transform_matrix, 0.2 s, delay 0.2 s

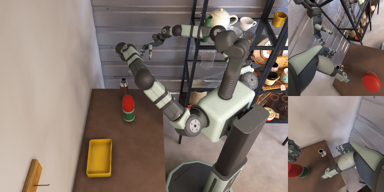R 632 9 332, -25 65 -71, 95 2 -31, 81, tips 13 -10 103, 18 89 104, 3 90 105, -11 90 102. L 564 154 355, -14 13 -98, -43 88 18, 81, tips 13 10 103, 18 -89 104, 3 -89 105, -11 -90 102. Base. Camera -346 823 1425, 51 -42 -76, -64 -77 0
right matrix: 0.184 0.951 -0.247 0.632 0.755 0.024 0.655 0.009 0.629 -0.307 -0.714 0.332; gripper: 0.081; thumb: 0.013 -0.010 0.103; index: 0.018 0.089 0.104; middle: 0.003 0.090 0.105; ring: -0.011 0.090 0.102
left matrix: -0.891 -0.433 -0.136 0.564 -0.450 0.884 0.130 0.154 0.064 0.177 -0.982 0.355; gripper: 0.081; thumb: 0.013 0.010 0.103; index: 0.018 -0.089 0.104; middle: 0.003 -0.089 0.105; ring: -0.011 -0.090 0.102
base: 0.000 0.000 0.000

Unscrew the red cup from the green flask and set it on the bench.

right matrix: -0.015 0.949 -0.314 0.613 0.693 0.237 0.681 0.057 0.721 -0.208 -0.661 0.264
left matrix: -0.999 0.032 -0.028 0.561 0.025 0.974 0.225 0.168 0.035 0.224 -0.974 0.322
